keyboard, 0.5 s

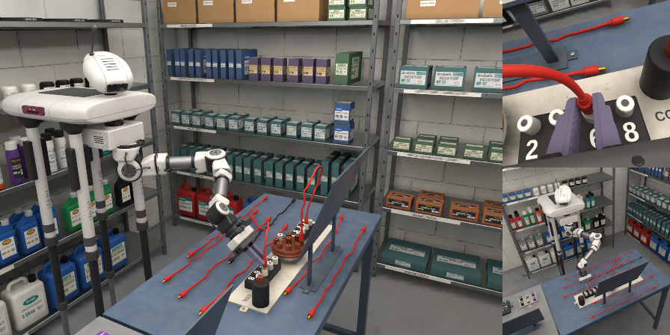R 31 744 1244, 69 64 -35, -47 1 -88, 15. Base. Camera 835, 0 31 95, 100 1 0

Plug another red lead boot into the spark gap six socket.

> d2 f15 s1 i1 j2 x15
